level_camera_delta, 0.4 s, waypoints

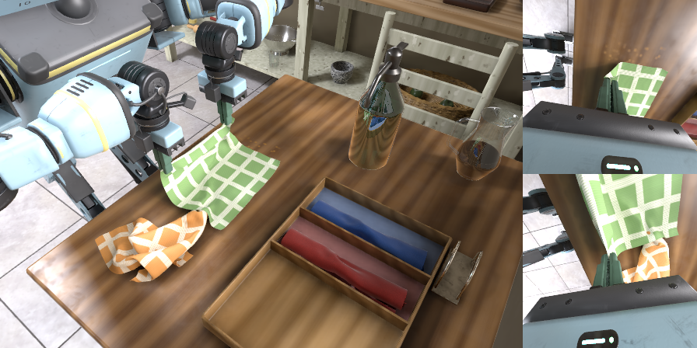R -215 593 615, 2 100 -2, 81 -2 -59, 2. L -92 593 789, 2 100 -1, 81 -3 -59, 2. Base. Camera 1446, 0 71 71, 100 0 0

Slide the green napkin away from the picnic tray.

R568511445488494484503 L558509453489493483498
